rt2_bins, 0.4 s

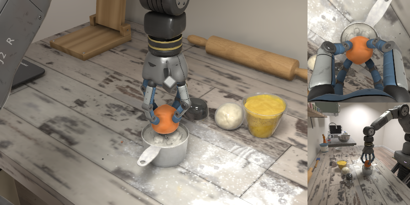R 462 60 103, -1 0 -100, 0 100 0, 38, tips 0 -25 123, 28 0 123, 0 27 123, -27 0 123. Camera -70 -399 552, 63 58 -52, 66 -75 -3

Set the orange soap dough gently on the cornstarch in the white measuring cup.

0 128 128 108 128 128 128 207 128 128 128 128 128 128 128 128 128 128 128 128
